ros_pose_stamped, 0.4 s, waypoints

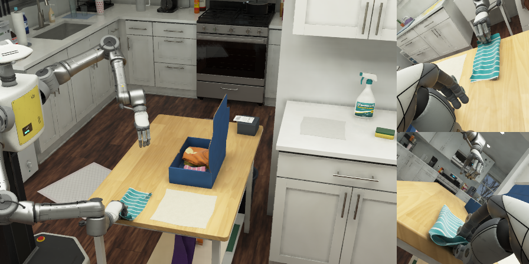R 601 -191 17, 6 56 -83, 9 82 56, 0, tips 18 46 133, 25 61 135, 6 64 135, -11 59 131. L 577 215 172, 0 0 -100, -50 87 0, 44, tips 14 -21 134, 25 -81 135, 7 -81 135, -11 -81 131. Base. Camera 1273 -1702 1245, -18 87 -45, 98 21 0
right_pose: {position: {x: 0.6011, y: -0.1905, z: 0.0174}, orientation: {x: 0.051, y: 0.954, z: 0.293, w: 0.015}}
right_gripper: {position: 0.0002}
right_thumb: {thumb_x: 0.0179, thumb_y: 0.0460, thumb_z: 0.1328}
right_index: {index_x: 0.0248, index_y: 0.0607, index_z: 0.1352}
right_middle: {middle_x: 0.0063, middle_y: 0.0641, middle_z: 0.1347}
right_ring: {ring_x: -0.0110, ring_y: 0.0592, ring_z: 0.1314}
left_pose: {position: {x: 0.5768, y: 0.2150, z: 0.1723}, orientation: {x: 0.257, y: -0.966, z: 0.002, w: 0.000}}
left_gripper: {position: 0.0436}
left_thumb: {thumb_x: 0.0137, thumb_y: -0.0210, thumb_z: 0.1339}
left_index: {index_x: 0.0245, index_y: -0.0806, index_z: 0.1350}
left_middle: {middle_x: 0.0067, middle_y: -0.0809, middle_z: 0.1352}
left_ring: {ring_x: -0.0113, ring_y: -0.0812, ring_z: 0.1313}
base: {forward: 0.0000, left: 0.0000, turn_left: 0.000}

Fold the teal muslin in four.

right_pose: {position: {x: 0.6011, y: -0.1905, z: 0.0214}, orientation: {x: 0.051, y: 0.954, z: 0.294, w: 0.015}}
right_gripper: {position: 0.0000}
right_thumb: {thumb_x: 0.0179, thumb_y: 0.0508, thumb_z: 0.1308}
right_index: {index_x: 0.0238, index_y: 0.0556, index_z: 0.1332}
right_middle: {middle_x: 0.0063, middle_y: 0.0620, middle_z: 0.1336}
right_ring: {ring_x: -0.0110, ring_y: 0.0589, ring_z: 0.1314}
left_pose: {position: {x: 0.5772, y: 0.2150, z: 0.1721}, orientation: {x: 0.257, y: -0.966, z: 0.002, w: 0.000}}
left_gripper: {position: 0.0437}
left_thumb: {thumb_x: 0.0142, thumb_y: -0.0207, thumb_z: 0.1339}
left_middle: {middle_x: 0.0067, middle_y: -0.0811, middle_z: 0.1352}
left_ring: {ring_x: -0.0112, ring_y: -0.0816, ring_z: 0.1313}
base: {forward: 0.0000, left: -0.0007, turn_left: 0.000}
